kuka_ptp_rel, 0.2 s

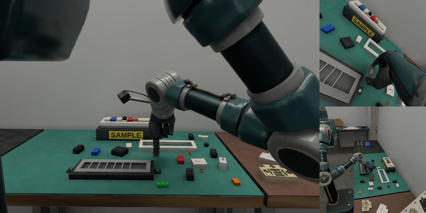R joints -1 45 -26 127 15 -73 44, 419 -177 53, 0 0 -100, 100 2 0, 21, tips 15 22 124, 15 71 125, 6 45 63, -10 42 57, -22 41 52. Torso joints 777. Base. Camera -224 -176 309, 98 -1 -19, -1 -100 2

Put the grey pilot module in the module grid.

PTP_REL {A1 -0.46, A2 -4.29, A3 -3.67, A4 3.89, A5 -6.11, A6 -5.53, A7 2.09}
GRIP(5.8)
